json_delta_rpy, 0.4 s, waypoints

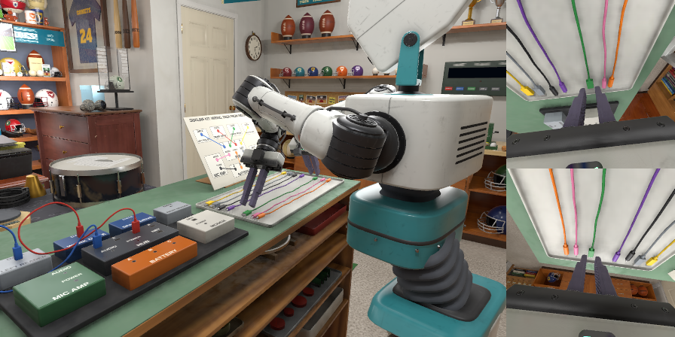R 575 -353 41, 12 -57 -81, 98 21 -1, 18. L 466 112 42, -16 56 -81, -96 -27 0, 21. Base. Camera -262 761 380, 72 -66 -23, -67 -74 1

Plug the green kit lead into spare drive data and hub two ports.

{"right": {"position": {"x": -0.7, "y": -0.4, "z": -22.3}, "rotation": {"roll": 0.4, "pitch": -0.4, "yaw": -0.6}}, "left": {"position": {"x": -0.6, "y": 0.3, "z": -22.9}, "rotation": {"roll": -0.3, "pitch": -0.4, "yaw": -0.5}}}
